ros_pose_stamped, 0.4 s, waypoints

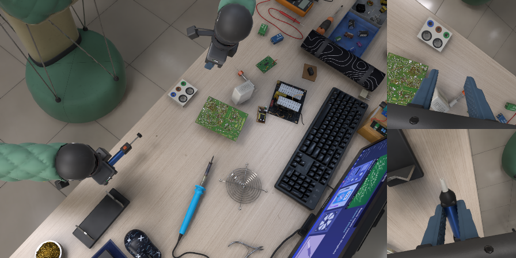R 781 -294 83, -5 29 -96, -100 -6 4, 18. L 784 123 207, -24 4 -97, -46 88 15, 40. Base. Camera 1111 -374 1036, -23 33 -92, 72 69 7
right_pose: {position: {x: 0.7811, y: -0.2942, z: 0.0826}, orientation: {x: -0.716, y: 0.682, z: 0.120, w: 0.088}}
right_gripper: {position: 0.0182}
left_pose: {position: {x: 0.7842, y: 0.1228, z: 0.2074}, orientation: {x: 0.244, y: -0.962, z: -0.051, w: 0.110}}
left_gripper: {position: 0.0405}
base: {forward: 0.0000, left: 0.0000, turn_left: 0.000}

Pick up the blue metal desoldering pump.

right_pose: {position: {x: 0.7588, y: -0.2717, z: 0.1175}, orientation: {x: -0.561, y: 0.786, z: 0.236, w: 0.108}}
right_gripper: {position: 0.0004}
left_pose: {position: {x: 0.7777, y: 0.0453, z: 0.2088}, orientation: {x: 0.472, y: -0.846, z: -0.105, w: 0.224}}
base: {forward: 0.0002, left: 0.0000, turn_left: 0.000}
